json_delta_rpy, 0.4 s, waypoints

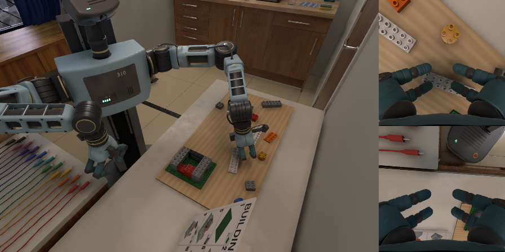R 385 -133 877, 0 0 -100, -50 86 0, 32, tips 19 -24 109, 19 24 109, -19 24 109, -19 -24 109. L 540 338 794, 12 20 -97, 88 -47 1, 32, tips 19 24 109, 19 -24 109, -19 -24 109, -19 24 109. Base. Camera 870 -124 1451, -61 38 -69, 54 84 -2

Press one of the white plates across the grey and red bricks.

{"right": {"position": {"x": 0.0, "y": -0.2, "z": -0.1}, "rotation": {"roll": 0.1, "pitch": -0.1, "yaw": -0.5}, "thumb": {"thumb_x": 0.0, "thumb_y": -0.2, "thumb_z": 0.1}, "index": {"index_x": 0.0, "index_y": 0.3, "index_z": 0.1}, "middle": {"middle_x": 0.0, "middle_y": 0.3, "middle_z": 0.1}, "ring": {"ring_x": 0.0, "ring_y": -0.3, "ring_z": 0.1}}, "left": {"position": {"x": -25.5, "y": 53.4, "z": 5.3}, "rotation": {"roll": -19.6, "pitch": 10.4, "yaw": 35.0}, "grip": 0.29, "thumb": {"thumb_x": 0.0, "thumb_y": 0.1, "thumb_z": -0.1}, "index": {"index_x": 0.0, "index_y": -0.3, "index_z": -0.1}, "middle": {"middle_x": 0.0, "middle_y": -0.3, "middle_z": -0.1}, "ring": {"ring_x": 0.0, "ring_y": 0.3, "ring_z": -0.1}}, "base": {"forward": 0.0, "left": -0.1, "turn_left": 0.0}}
